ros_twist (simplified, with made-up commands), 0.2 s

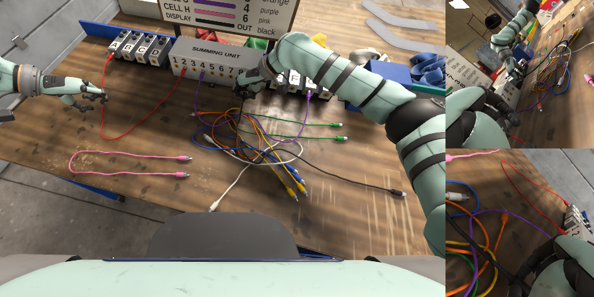R 536 -67 59, 0 0 -100, 26 96 0, 2, tips 15 28 90, 15 48 92, 5 37 52. L 430 320 142, 8 -29 -95, -28 91 -30, 13, tips 14 -21 90, 14 -58 91, 5 -36 62. Base. Head 0 57. Camera 111 1 529, 46 0 -89, 0 -100 0

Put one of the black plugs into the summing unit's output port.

right_twist: {linear: {x: 0.049, y: -0.016, z: -0.023}, angular: {x: -0.01, y: 0.05, z: 0.00}}
right_gripper: {position: 0.000}
right_thumb: {thumb_x: 0.000, thumb_y: 0.000, thumb_z: 0.000}
right_index: {index_x: 0.000, index_y: 0.000, index_z: 0.000}
right_middle: {middle_x: 0.000, middle_y: 0.000, middle_z: 0.000}
left_twist: {linear: {x: 0.000, y: 0.000, z: 0.000}, angular: {x: 0.00, y: 0.00, z: 0.00}}
left_gripper: {position: 0.013}
left_thumb: {thumb_x: 0.000, thumb_y: 0.000, thumb_z: 0.000}
left_index: {index_x: 0.000, index_y: 0.000, index_z: 0.000}
left_middle: {middle_x: 0.000, middle_y: 0.000, middle_z: 0.000}
cmd_vel: {linear: {x: 0.000, y: 0.000}, angular: {z: 0.00}}
head: {pan: 0.00, tilt: 0.00}
